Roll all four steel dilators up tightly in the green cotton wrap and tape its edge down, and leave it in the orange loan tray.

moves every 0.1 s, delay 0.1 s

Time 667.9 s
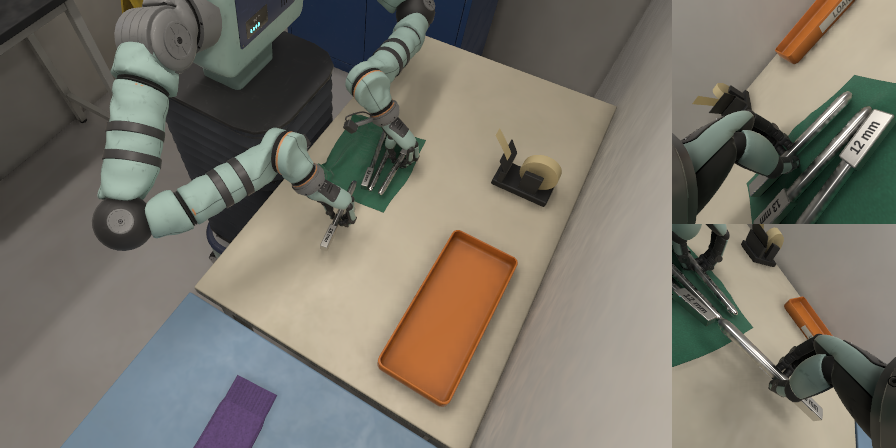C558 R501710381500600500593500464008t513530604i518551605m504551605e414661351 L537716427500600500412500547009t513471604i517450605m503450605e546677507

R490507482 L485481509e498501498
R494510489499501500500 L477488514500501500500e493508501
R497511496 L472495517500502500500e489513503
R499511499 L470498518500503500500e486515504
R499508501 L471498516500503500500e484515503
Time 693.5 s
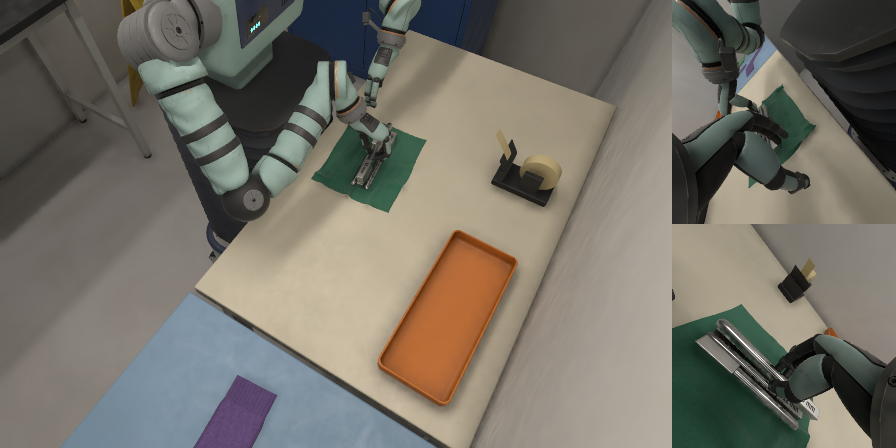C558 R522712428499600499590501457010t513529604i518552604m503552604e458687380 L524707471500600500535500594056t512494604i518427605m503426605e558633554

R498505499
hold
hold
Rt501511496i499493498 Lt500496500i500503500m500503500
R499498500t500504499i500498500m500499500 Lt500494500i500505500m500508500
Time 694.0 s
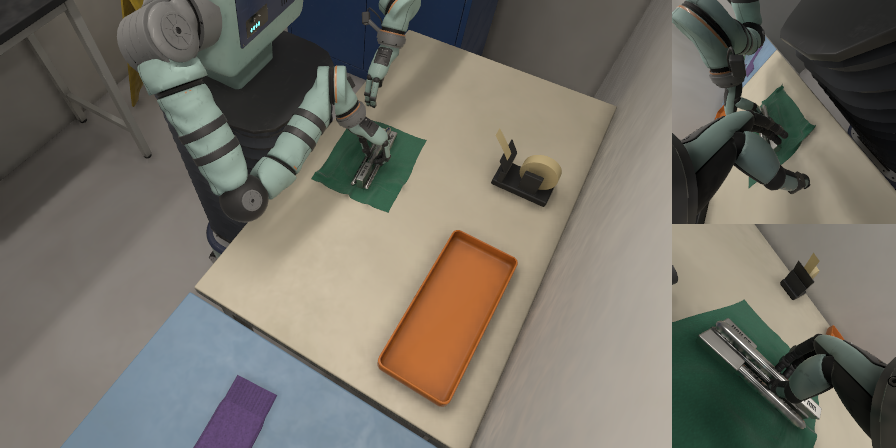C558 R522714428499600499590501457010t513529604i518552604m503552604e458687380 L524707471500600500535500594055t513494604i518427605m503426605e558633554

Rt500499500i500501500m500501500 Li500505500m500510500
R499497500t500499500i500501500 Lt500495500i500505500m500505500
Rt500498500i500502500m500502500 Lt500496500i500505500m500504500
R499496500t500498500i500502500m500503500 Lt500496500i500505500
R498487500t500493500i500506500m500506500e504498500 Li500502500
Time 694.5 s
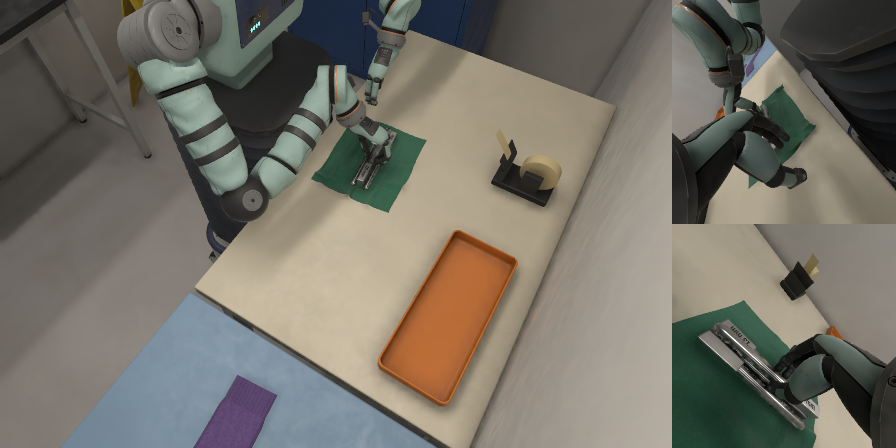C558 R522713428499600499590501457015t513526604i518554605m503555605e458687380 L524707471500600500535500594039t513487604i518435605m503435605e558633554

R497479499500497500500t500490500i500509500m500508500 Lt500499500i500502500
R490482495500488500500t500490500m500507500 Lt500498500i500502500m500501500
R482488490500478500500 Lt500499500i500501500
R478493487500472500500
R476496486501469500500
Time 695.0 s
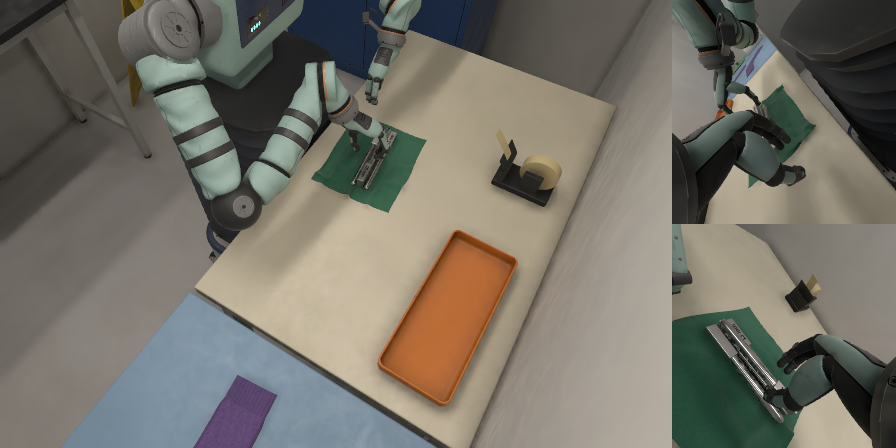C558 R517706425499600498598500479034t513516604i518563605m503563605e456681372 L524707471500600500535500594035t513485604i518437605m503437605e558633554

R476497486501468500500
R477498488501468500500i500501501 L497499499
R477500490501468500500 L489500492500501500500
R478500492501468500500 L481502484
R479501494501468500500 L478503482500502500500
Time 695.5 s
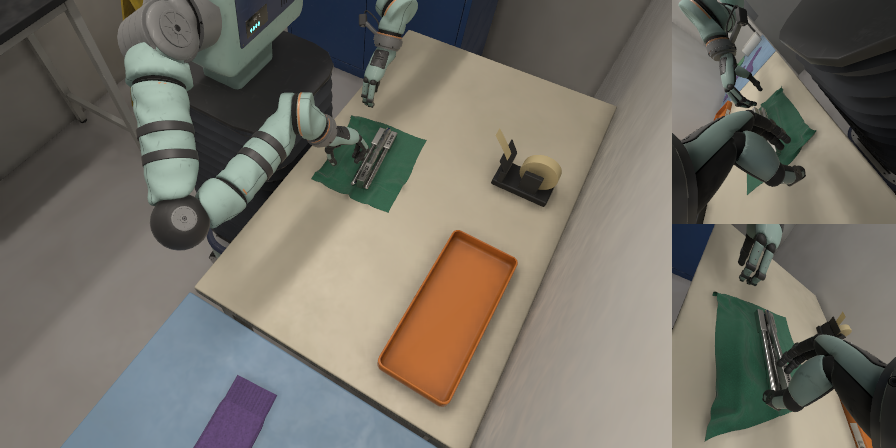C558 R503706418500600499590500544036t513515604i518564606m503563605e437660350 L520708467500600500536500593035t513485604i518437605m503437605e559638549

R480503497501468501500 L479502483
R481503499501468501500 L487501490
R482503500500469500500
R485502501500475500500
R488501501500481501500
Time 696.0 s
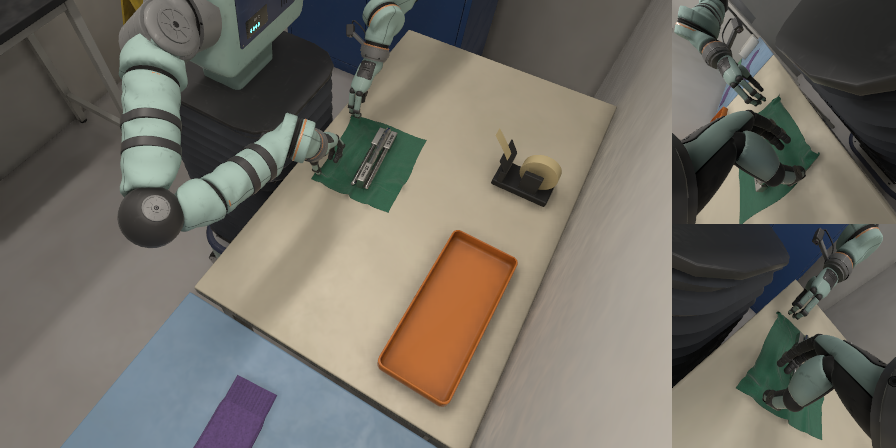C558 R494708417501600499556500583036t513515604i518564606m503563605e434649345 L514709462500600500537500593035t513485604i518437605m503437605e561644543

R494500501500489500500
R498500501
hold
hold
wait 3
R499499501
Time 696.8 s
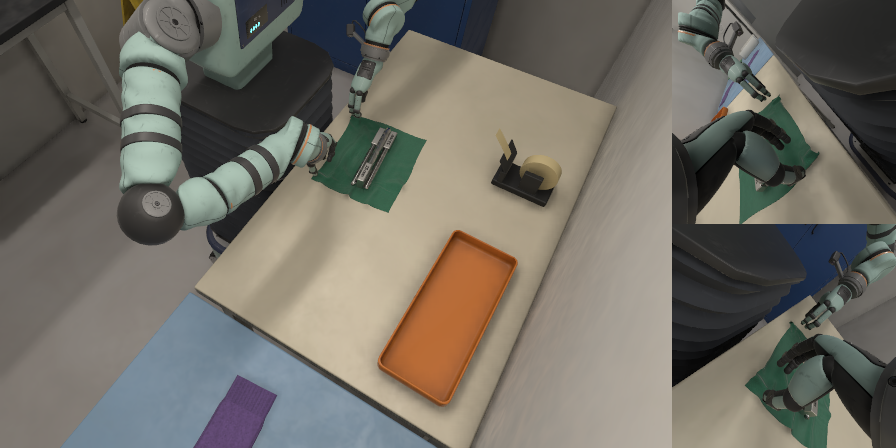C558 R492709418501600500544500590036t513515604i518564606m503563605e435646345 L514709462500600500537500593035t513485604i518437605m503437605e561644543

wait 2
R499507502500500501500 L496507498
R499516502 L494515496
R500518501 L495517497500501500500
R499515501501499500500 L497515499
R499512501 L498512500
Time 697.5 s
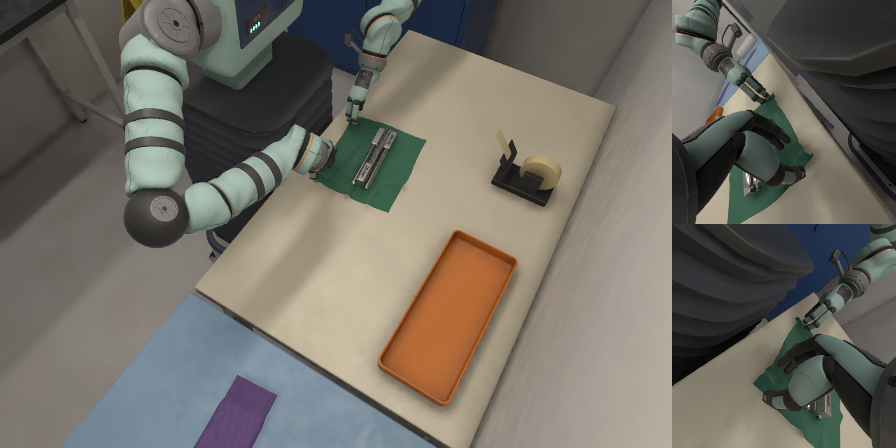C558 R492715418499600500544500590036t513515604i518564606m503563605e436650346 L513715461500600500538500593035t513485604i518437605m503437605e560649541

R499509500 L499509501
L499505501
hold
Lm501499500
hold
Rt500502501i500496500m500498501 Lt500498500i500502500m500502500
R500501501t500504501i500494500m500496501 L499501500t500495500i500504500m500504500
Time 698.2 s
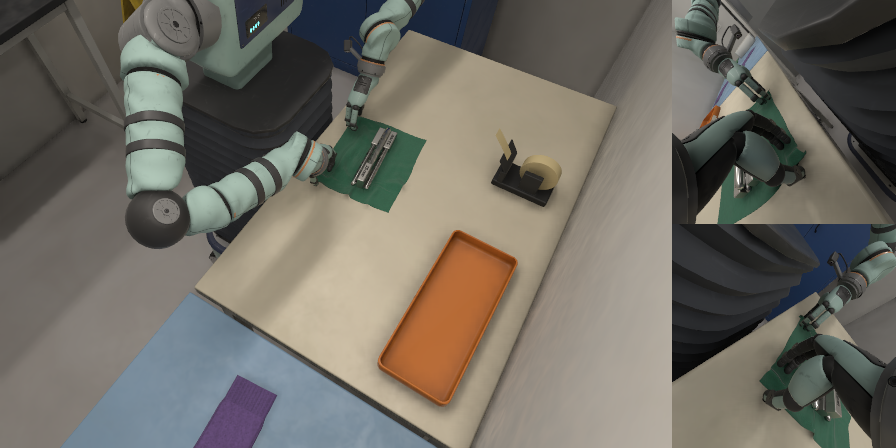C558 R492718418500600501543499590036t513515604i518564606m503563605e435652347 L513718461500600500538500593035t513485604i517437605m504437605e559652541

R500501502t500505500m500495500 L499501499
R500501501t500505500i500494500m500495500 L499501498t500495500i500504500m500504500
R500501501t500505500i500493500m500494500 L499501498t500495500i500505500m500504500
R500501501t500504500 Lt500495500m500504500
R500501501t500504500i500493500m500495500 L499501499t500495500i500505500m500504500
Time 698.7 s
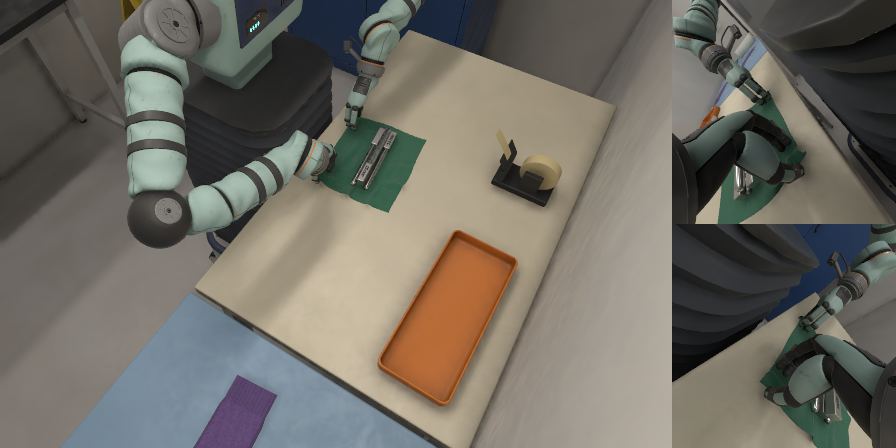C558 R493718419500600501543499590024t513521605i518558606m503556605e436653347 L512718460500600500538500593027t513481605i517441605m504442605e559652540

R500501501t500505500i500497499m500494500 L499501498t500494500i500505500m500504500
R500501501m500494500 L499501498t500494500i500505500m500504500
Rt500505500m500494500 L499501499t500494500i500506500m500504501
R499501501t500505500m500494500 L499501499t500494500i500506500m500504501
R500501502t500506500m500494500 L499501499t500493499i500506499m500505500
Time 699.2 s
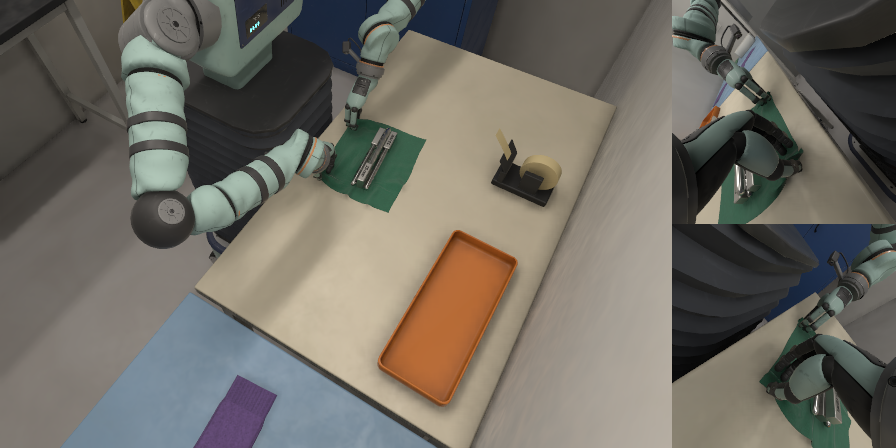C558 R493718420500600501543499590014t513526605i518555605m503550606e437653347 L512718459500600500538500593017t513476605i517445606m504447605e559653539

R500501502t500506499m501494499 L499501499t500493499i500507499m500506499
R500501502t500506499m501499499 Lt500494500i500507500m500506500
Rt500506499 L499501500t500496500i500506500m500505500
R500501501t500504500m500501500 L499501500t500496500i500500499m500505500
R500501502t500504500 L499502500t500495500m500506500
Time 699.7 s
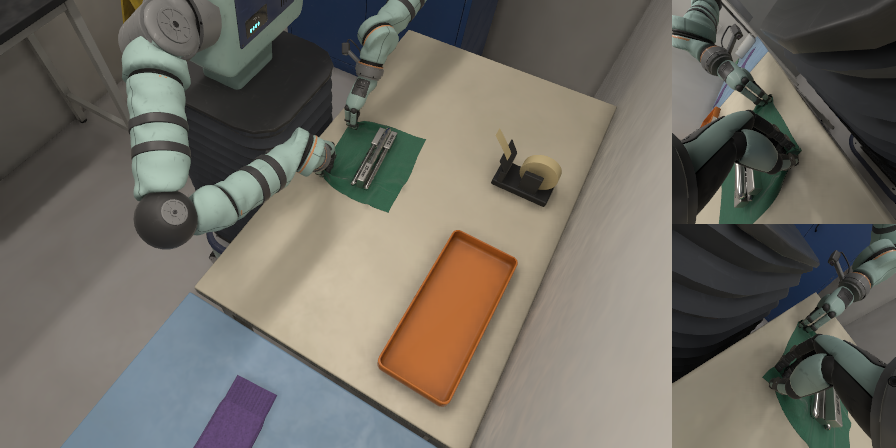C558 R493718421500600501543500590005t513533604i518554605m504546605e438654348 L511718458500600500538500593002t513468605i518451606m504455606e559653538

Rt500504500i500501500 Lt500495500m500506500
R500500501t500505500 L501501501t500494499
R502497500501500503500t500506500 L502497500501500503500t501488497i500504499m500503498
R504492499502500506500 L504493499503500505500t503474488i499515495m501508495
R505489499503501507500t502516492i499490497m500494497 L505490499503500506500t505462476i499524489m501514491
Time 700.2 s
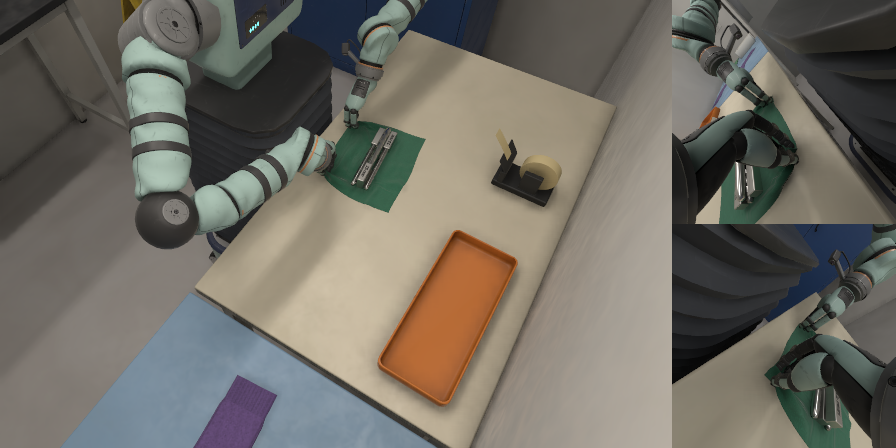C558 R494718421498600501543500590001t513537605i518555605m504546605e439654348 L511718458498600500538500593000t513465605i518451605m503459606e560653538

R504489499504501506500t504532482i499478492m501487494 L504489499503500507500t506460470i499526485m501516489
R504491498504500506500t506539472i498473487m501482491 L503491498503500508500t505460471
R505492497503500507500t505538473 L504492498503500507500
R506492497503500507500i494478489 L505492498503500507500i499526485
R507493498503500507500i496477488m500485491 L505493498503500507500t504463473m501511493
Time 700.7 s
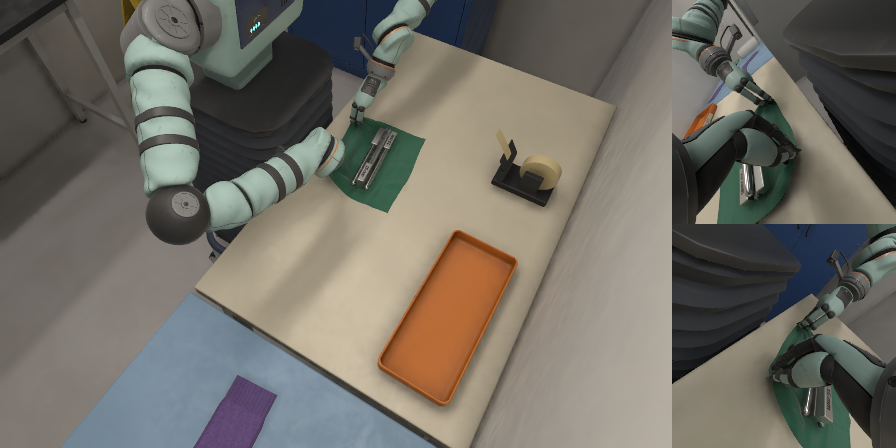C558 R496713420485599507544500590000t515542604i521550604m504544605e444649347 L514713457485599506538500592000t515460604i517451605m504463603e563643534

R507493498504500506500 L505493497503500507500e504484490
R506493497504500506500i497476487 L505493497503500507500t504465474e504485491
R505494497503500507500 L505494498503500506500e502490493
R505495498503500506500 L505495498503500506500m500502499e501495496
R503496499502500503500 L503496499502500504500e501497498
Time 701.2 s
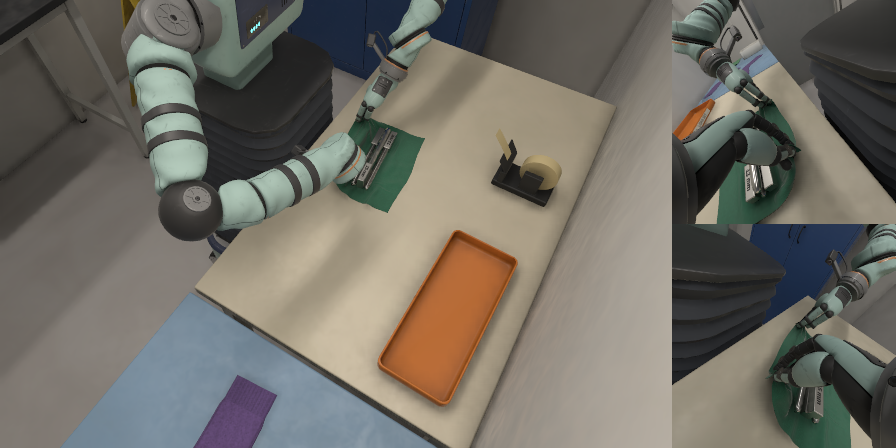C558 R500710418472595514544500590000t514542604i519551605m503544605e449648348 L517710455472595511538500593000t515458603i518449606m505472598e565636531

hold
hold
hold
hold
R500499501
hold
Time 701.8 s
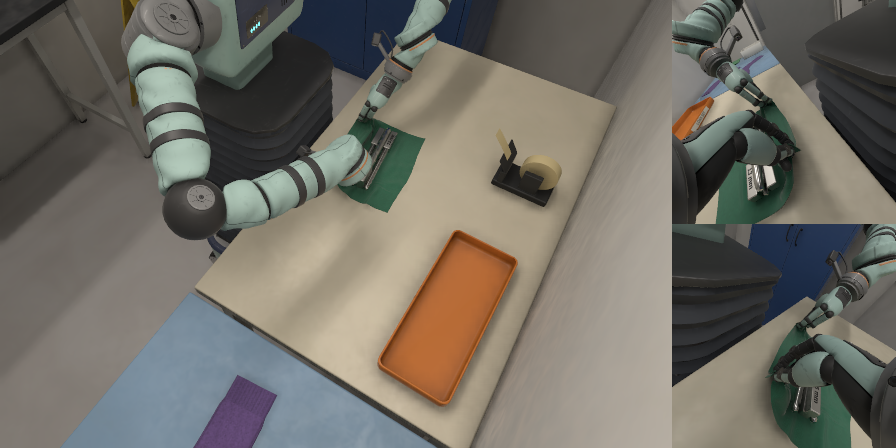C558 R501709418469594515544500590000t514543603i519551605m504544605e450648348 L518709455469594513538500593000t514456602i518448606m505473598e565635530

hold
hold
hold
hold
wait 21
R502498499501500503500 L501498499501499503500
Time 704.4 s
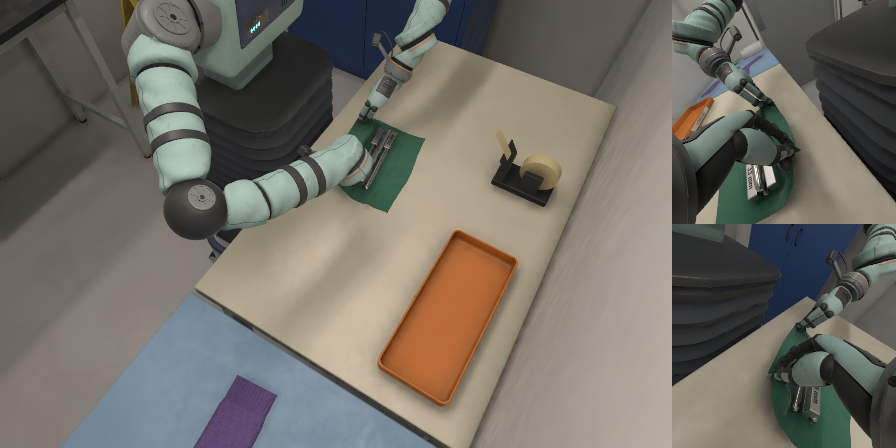C558 R501709418469594515544500590000t514544603i519552605m504543605e450648348 L518709455469594513538500592000t514456602i518448606m505473598e565635530

R504497498503500506500 L504497498502499506500
R505496498503500507500 L506496497503500507500
R506495498503500507500e512497503 L505496497503500507500
R506496498503500507500 L505496497503500507500
R505496498504500507500 L505496498503500507500
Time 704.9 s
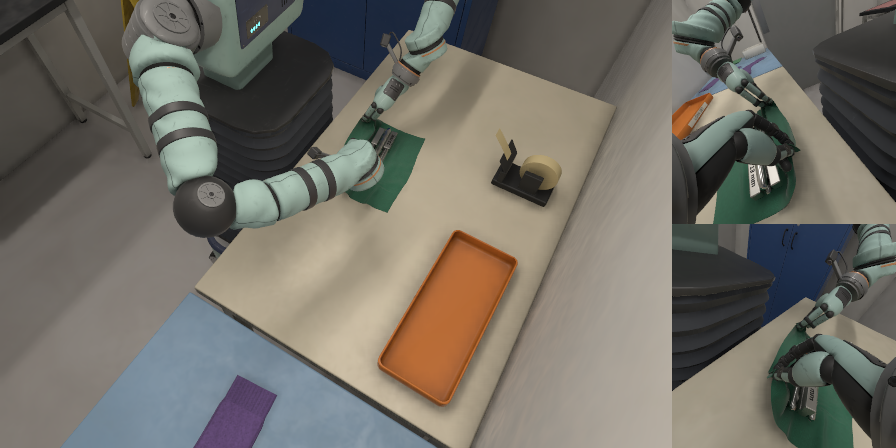C558 R503708417460590519544500590000t514544603i519552605m504543605e454647349 L520708454460590516537500593000t514456602i518448606m505473598e565637530

R505496498504500506500 L505496498503500507500
R505497497503500506500 L505497497503500507500
R505498497503500507500 L505498497503500507500
R506499498503500507500 L506499497502500506500
R506499498503500506500 L506499497502500506500
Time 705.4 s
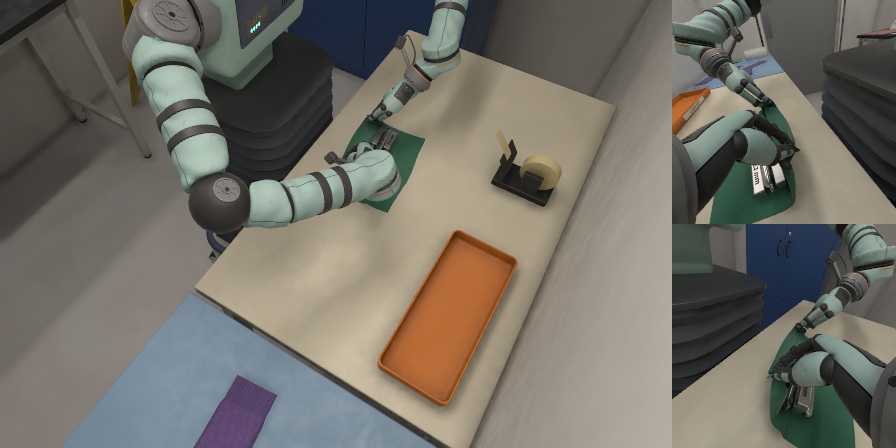C558 R507707415448581525544500590000t514544603i519552605m504543605e461649352 L523707452447582522538500593000t514456602i518448606m505473598e564642529

R505499497503500506500 L505499498503500507500i498530484
R505499498503500507500 L505499498503500507500
R506499498503500507500 L505499497503500507500
R506499498504500506500e509510509 L506499497503500507500t505469476
R506500497504500506500e508512509 L506500497503500506500e497512494
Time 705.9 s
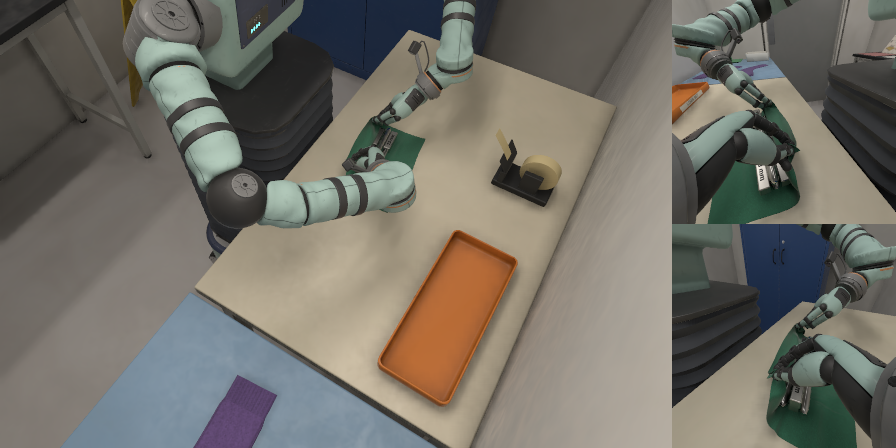C558 R510707414438573530544500590000t514544603i519552605m504543605e465650355 L526707451437574526538500593000t514455602i519448606m505473598e564645526

R505500497503500506500e509510509 L505500497503500506500e496514494
R505500498503500507500e510510510 L506501497503500507500e496513493
R506500498503500507500e509514513 L506501497503500507500e496512492
R506501497503500507500e507520515 L506501497503499506500e496512492
R506501497503500506500e506522516 L505501498503500506500e496512492
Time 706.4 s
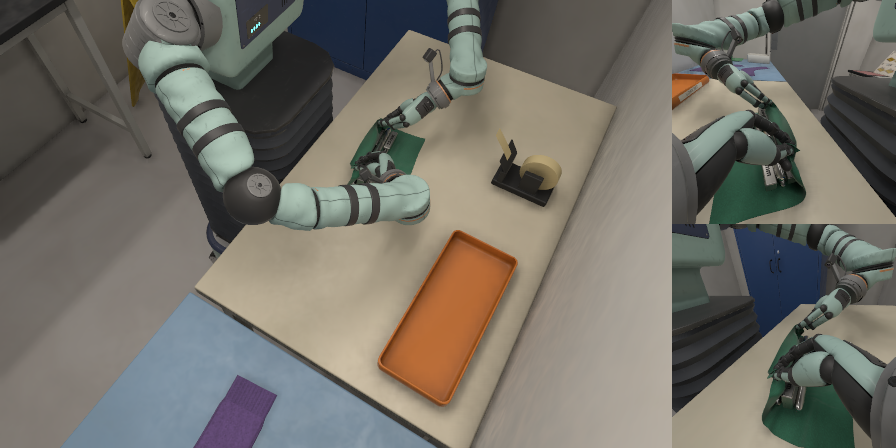C558 R514707412429561535544500590000t514544603i519552605m504543605e469659362 L530707449427562530538500593000t514455602i519448606m505473598e562653522

R504502498503500505500e506520516 L504501497502500506500e496512492
R502501499e504512511 Le497508495
R500499500500500501500
hold
hold
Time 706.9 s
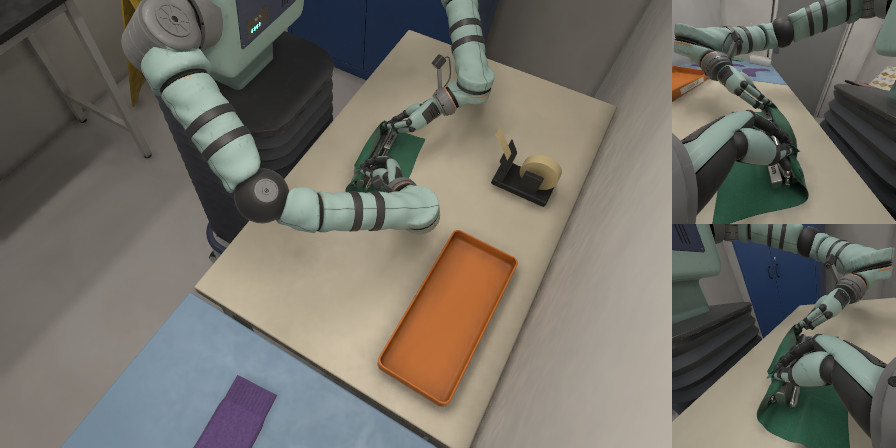C558 R516708412425555537544500590000t514544603i519552605m504543605e470664366 L532708448423556531537500593000t513454601i519448606m505473598e561656520

R502498498 L504499499
R506499495e508503509 L508499498e498505494
R508499495e509507513 L509499497501500501500e496509494
R508500495501500501500e510507513 L509499497e496510492
R507501495501500502500e511507515 L508500497501500502500e495511492
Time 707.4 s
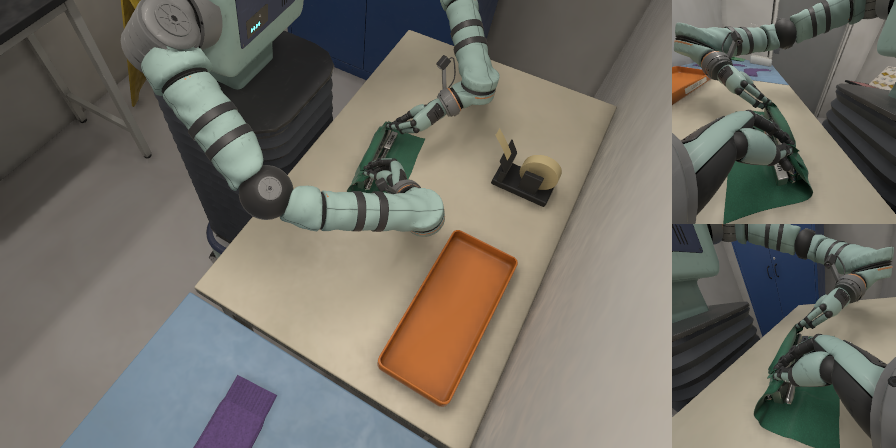C558 R518708410425555536544500590000t514544603i519552605m504543605e472666369 L535708447423556531538500593000t513454601i519448606m505473598e560658519

R505501496501500502500e510506515 L506501498501500502500t506470477e494511492
Re507503510
hold
L499499500500500500500
hold
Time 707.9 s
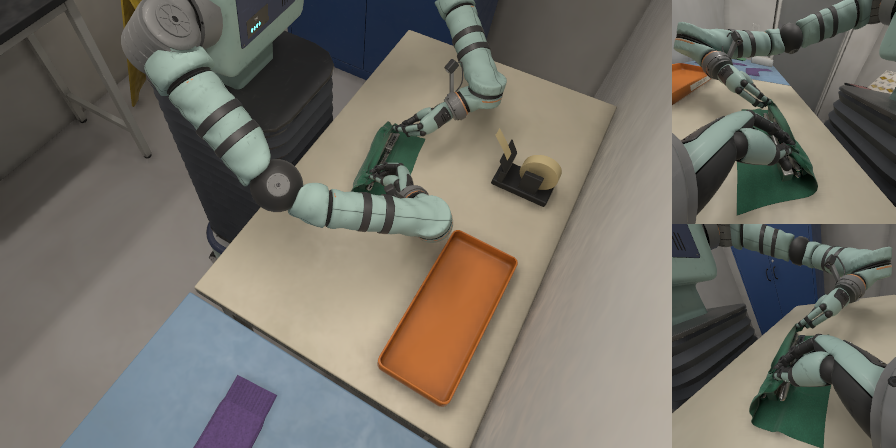C558 R521709408424553537544500590000t514544603i519552605m504543605e475668374 L538708446422553532538500593000t512453601i519448606m505472598e558662517

R499499500
R500500500
R501503499 L501503500
R501507498 L503508500e495509494
R500509498 L502509501e494512495
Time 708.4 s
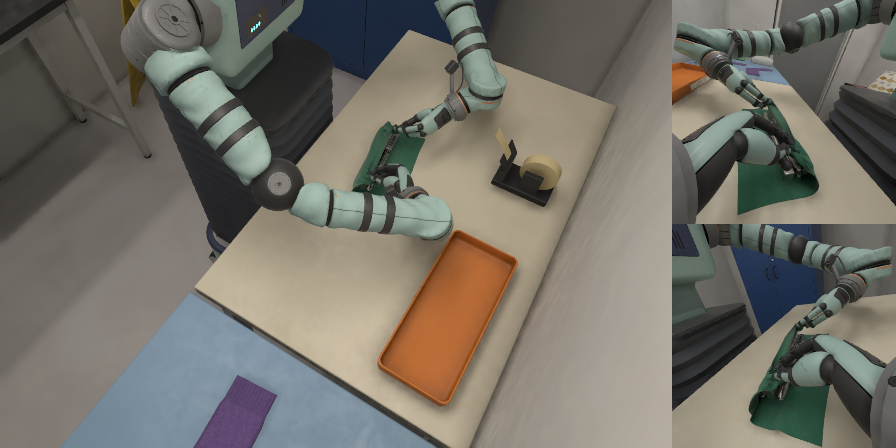C558 R521710408424553537544500590000t514544603i519552605m504543605e476668375 L538709446422553532538500593000t512453601i519448606m505472598e558662516

R499509499 L500509501e494510496
R498505500 L500505501
hold
hold
hold
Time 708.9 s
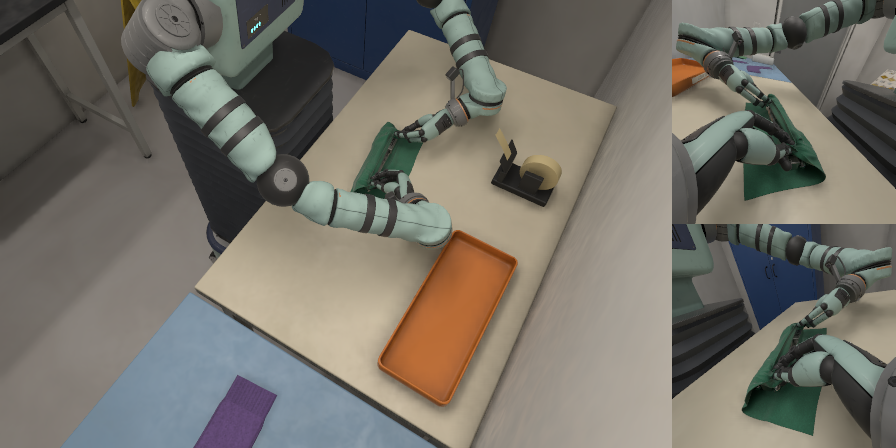C558 R521714407424553537544500590000t514544603i519552605m504543605e478669377 L539713446422553532538500593000t512453601i519448606m505472598e556666515

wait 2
Lt506475482i497528486m500498501
Lt503492494i498517493m499489504
Lt501515502i498503498m499482506
Lt501523503i498498499m499478506
Lt501525504i498496500m499483505
Lt499523503i499497500m500487504
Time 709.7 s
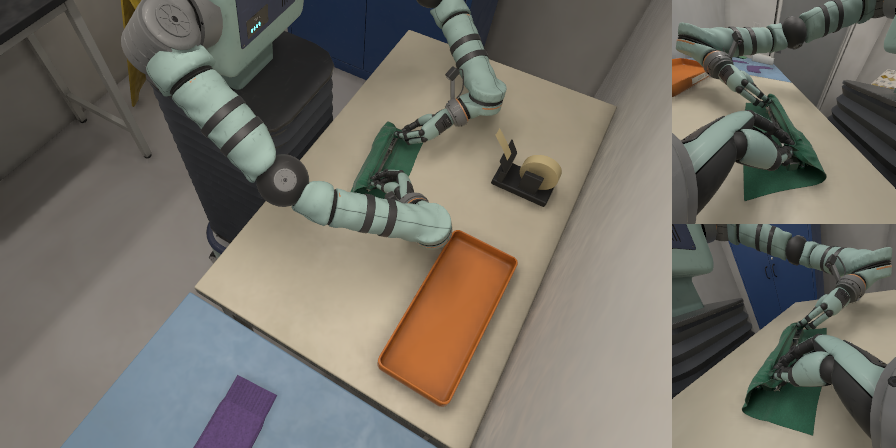C558 R521714407424553537544500590000t514544603i519552605m504543605e478669377 L539713446422553532538500593000t514460601i518448605m504461601e556666515

Lt499508501i499498500m500492502
Lt499500500i499499500m500493501
L501498501m500494501
L505498501m500495501
L508498501499500499500i501501500m500499500e498503496
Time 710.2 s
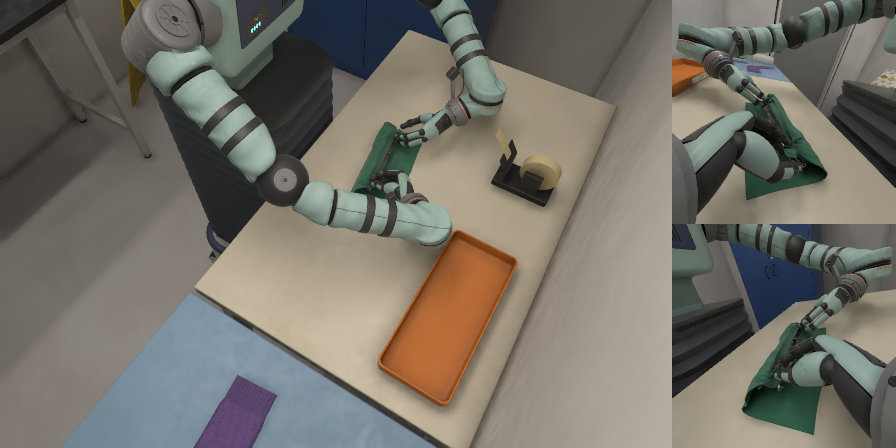C558 R521714407424553537544500590000t514544603i519552605m504543605e478669377 L540713446422553532538500593020t512477604i517444605m503444605e556666515

R499498500500500501500 L509497501499500497500m500501500e498503498
L508497502498500496500m500502500e499501500
L506496502498500495500m500502500e500500502
R498499501 L505495502498500494500e500501503
L505495501497500494500e500501503
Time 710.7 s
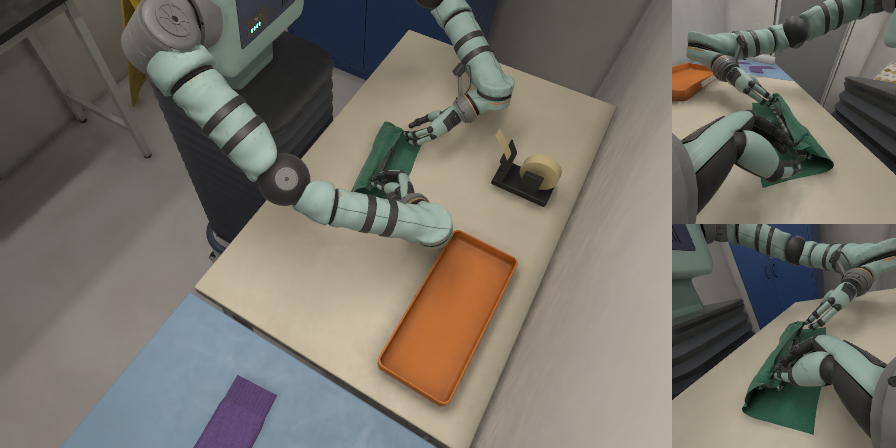C558 R522714407423552537544500590000t514544603i519552605m504543605e478669377 L545713447425558531538500593019t512476604i518445605m503445606e555666515

L504495500497500494500e501500503
L504496501498500495500
L503496501499500496500
hold
hold
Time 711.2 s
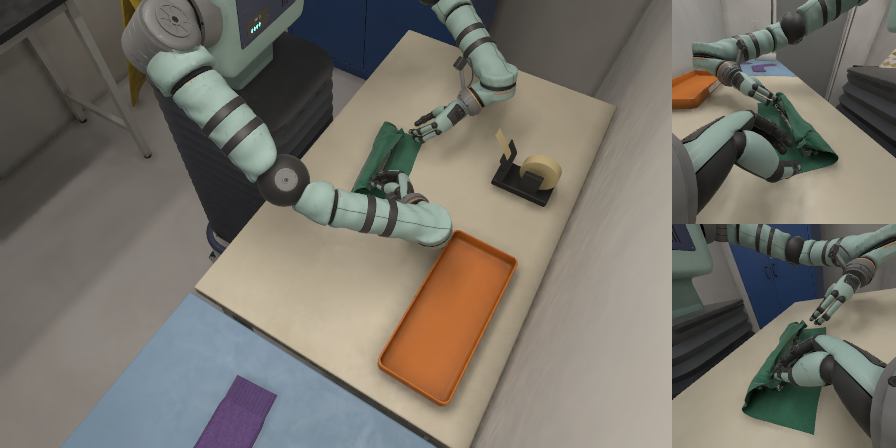C558 R522714407423552537544500590000t514544603i519552605m504543605e478669377 L548711447431567528538500593019t512476604i518445605m504445605e556666518

hold
Rt504530479i498477489m501489493 Lt500506500i500494500m500494500
Rt501509493i498489495m500501497 Lt500508500i500492500m500492500
Rt499482501i499505500m500514500 Li500493500
Rt500476502i500510500m501520501
Rt499469502i500511501m501520502
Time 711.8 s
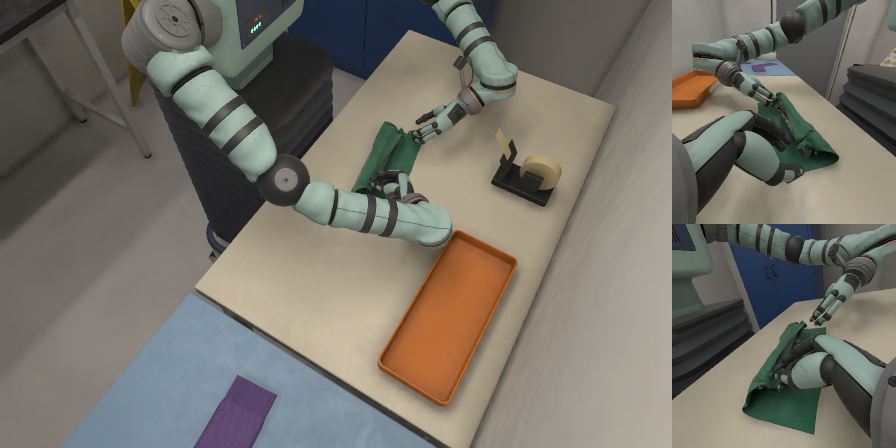C558 R522714407423552537544500590000t514543602i518553604m503545604e478669377 L548711447431567528538500593032t512483604i518438605m503439605e556666518

Rt499479501i500508501m501511501
Rt499491500i500503500m500504500
hold
Rt500501500m500499500
hold
R500498498
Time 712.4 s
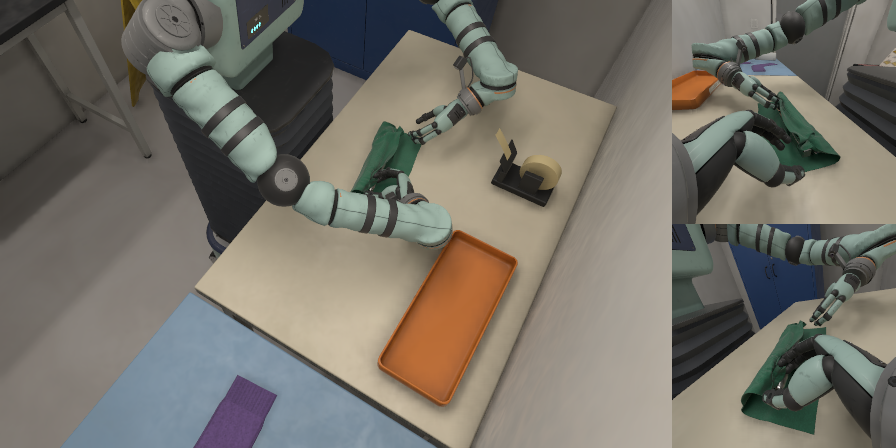C558 R521714407423552537544500590035t512515604i518563605m503563605e478669377 L548711447431567528538500593034t512484604i518437605m503437605e556666518

R503498493
R504498491499500498500
R504496492498500496500e506497505
R503495493497500494500e502500501
R502495494497500494500e499500498
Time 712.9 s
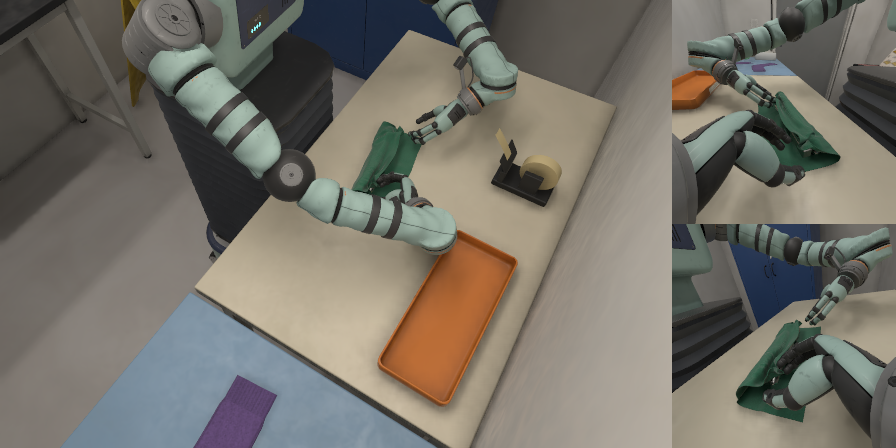C558 R524713404425555537544500590034t513516604i518563605m504563605e481667379 L548711447431567528538500593034t512484604i518437605m503437605e556666518

R502495495497500493500 L499498500499500498500
R502494496497500493500 L500497499497500494500
R501495496496500493500 L500496499495500490500
R501495497495500492500 L500496500494500487500
R500495499495500490500 L500496500494500486500
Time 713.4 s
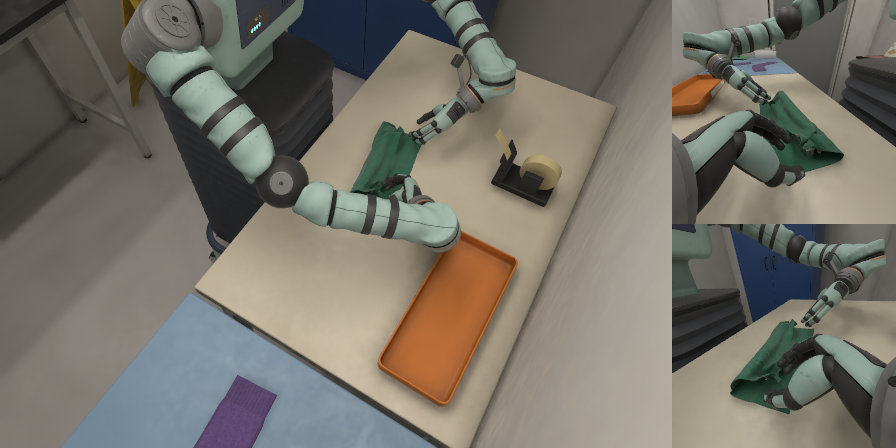C558 R526712400434568532544500590034t513516604i518563605m504563605e476668374 L548711447439576525538500593034t512484604i518437605m503437605e556665523

R500496499495500489500 L500495499494500486500
R500496499494500488500 L499495499494500487500
R500495499494500487500 L500496499494500487500
R499496500494500487500 L500496499494500486500
R499496501493500486500 L500496499494500486500
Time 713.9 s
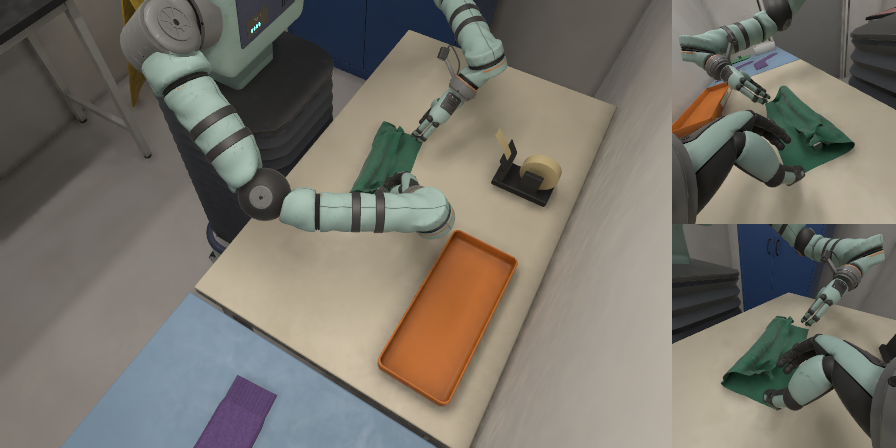C558 R528711399451584524544500590034t513516604i518563605m504563605e468672370 L550710446462591515538500593034t512484604i518437605m503437605e556664530

R500496500493500486500 L500497499494500487500
R500496500493500486500 L500497500495500487500
R500496500493500486500 L499496499495500486500
R499496500493500486500 L500497499494500486500
R499496500493500486500 L500497500494500488500
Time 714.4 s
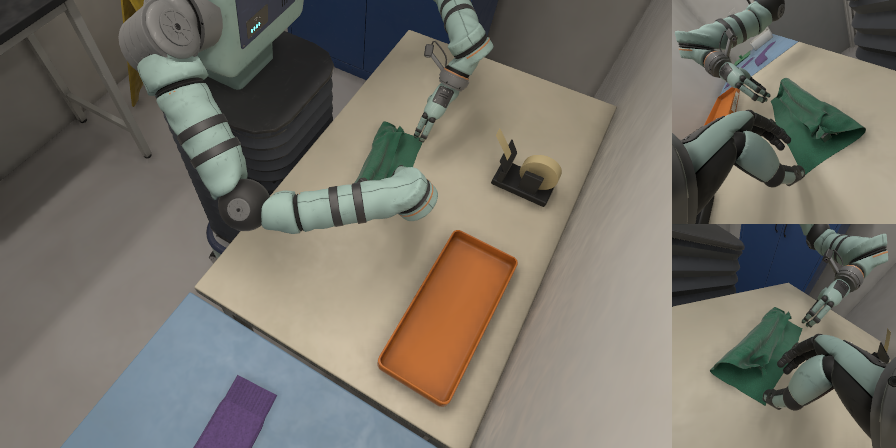C558 R529710399473595513544500590034t513516604i518563605m504563605e460675368 L551709445484599507538500593034t512484604i518437605m503437605e555664534

R499497500493500487500 L499497500496500490500
R500498500494500488500 L499498500497500493500
R500498500495500490500
R499498501497500493500
hold
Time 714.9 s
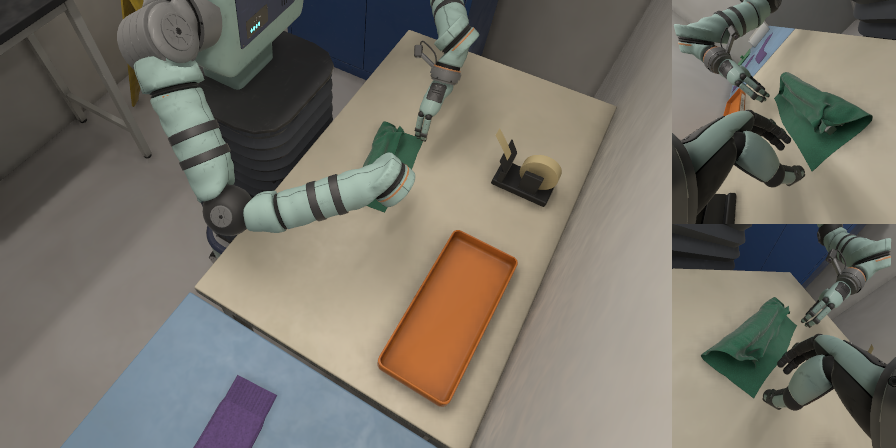C558 R530709398498600501544500590034t513516604i518563605m504563605e452681369 L552709444500600500538500593034t512484604i518437605m503437605e554665537

hold
hold
R496498510 L488498498
R492498520500499500500 L478498496
R489498524 L474498495
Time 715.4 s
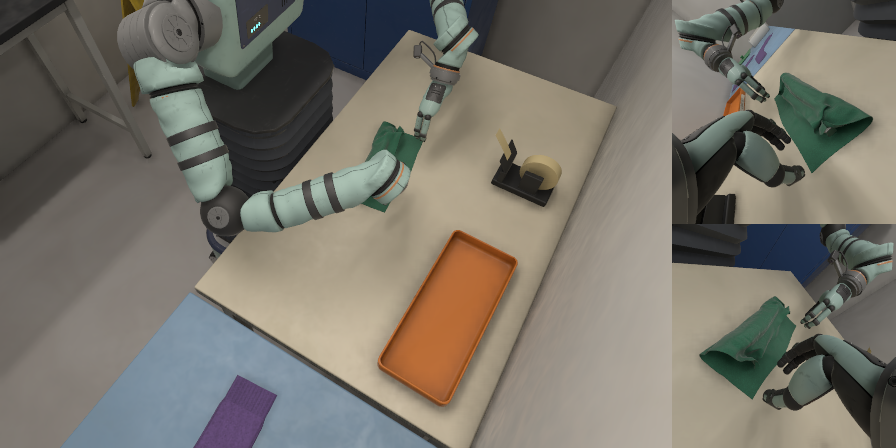C558 R529709400499600500544500590034t513516604i518563605m504563605e452681369 L550709444500600500538500593034t512484604i518437605m503437605e554665537

R490498524500500499500 L473498495500499500500
R493502519 L478502495
R496507513 L485507496
R500509506 L493509497
R502509501 L500510499
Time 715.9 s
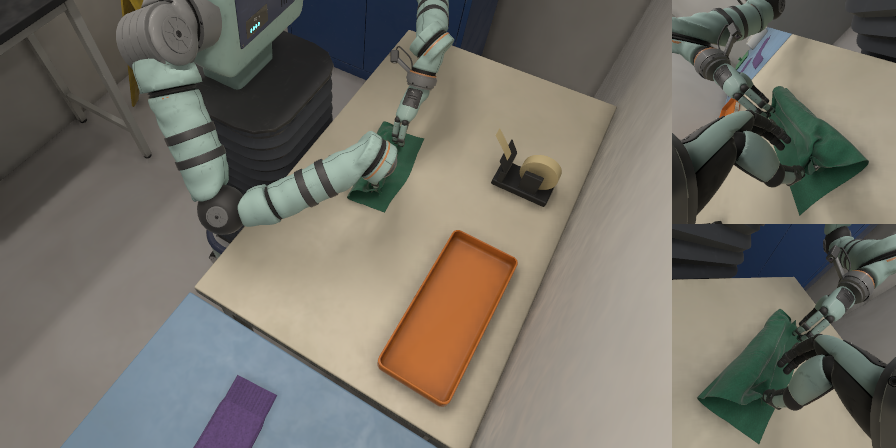C558 R525710411500600500544500590034t513516604i518563605m504563605e449685372 L538710441500600500537500593034t512484604i518437605m503437605e552669534

R502509499 L503509499
R502508499 L503508499
R502507498 L503507499
R503506497 L503506499500500500500
R504501493 L507502501
